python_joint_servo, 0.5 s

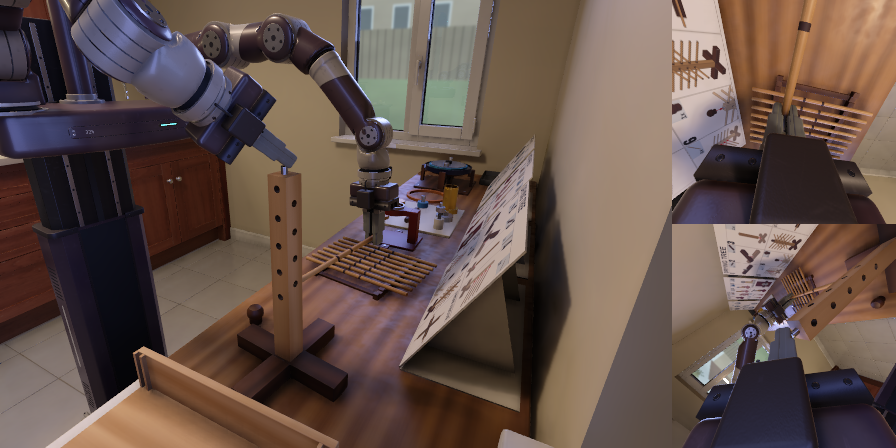R joints 6 53 5 76 -115 -62 160, 594 -61 370, 16 79 -59, -37 -51 -78, 0. L joints 5 82 -7 63 3 38 -100, 604 227 145, 7 -2 -100, -100 6 -7, 9. Torso joints 888. Base. Camera 921 -453 469, -49 79 -37, 85 53 2
right.servo_j([0.099, 0.922, 0.083, 1.322, -2.009, -1.090, 2.789])
right.gripper.move(0.000)
left.servo_j([0.081, 1.423, -0.126, 1.103, 0.046, 0.669, -1.748])
left.gripper.move(0.009)
torso.move(0.888)
base.move(0.000, 0.000, 0.000)

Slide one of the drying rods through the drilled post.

right.servo_j([0.093, 0.930, 0.084, 1.319, -2.014, -1.082, 2.794])
left.servo_j([0.084, 1.423, -0.124, 1.100, 0.049, 0.671, -1.752])
left.gripper.move(0.000)
